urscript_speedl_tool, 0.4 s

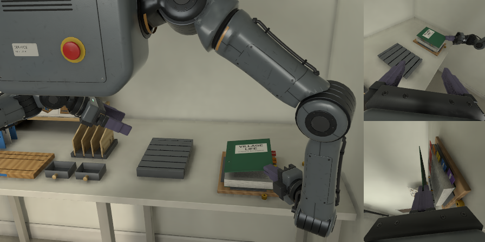R 241 591 947, -39 6 92, 12 99 -2, 2. L -189 435 981, 78 56 26, 32 0 -95, 94. Base. Camera 673, -2 41 91, 100 4 0

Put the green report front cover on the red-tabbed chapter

speedl(in_tool([-0.001, 0.031, 0.001, -0.01, 0.02, 0.00]), a=5) # right
rq_move(254) # right
speedl(in_tool([0.000, 0.000, 0.000, 0.00, 0.00, 0.00]), a=5) # left
rq_move(0) # left
set_base([0.000, 0.000, 0.000])
